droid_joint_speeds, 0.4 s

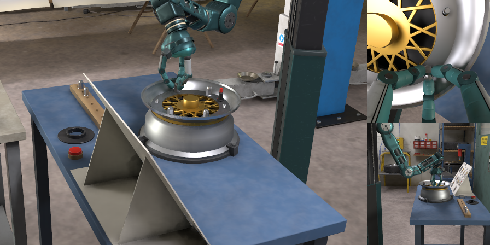R joints -48 20 99 42 -108 113, 301 348 134, 1 1 -100, 67 -75 0, 13, tips 0 -15 153, 12 7 153, -14 8 153. Torso joints 824. Base. Camera 264 2001 813, 1 -90 -44, -100 -3 4

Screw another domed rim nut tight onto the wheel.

[-0.03, -0.16, 0.25, -0.26, 0.44, 0.71, 1.00, 0.000, 0.017, -0.009, -0.023, -0.015, -0.013, 0.023, -0.014, -0.013, 0.000, 0.000, 0.000, 0.000]
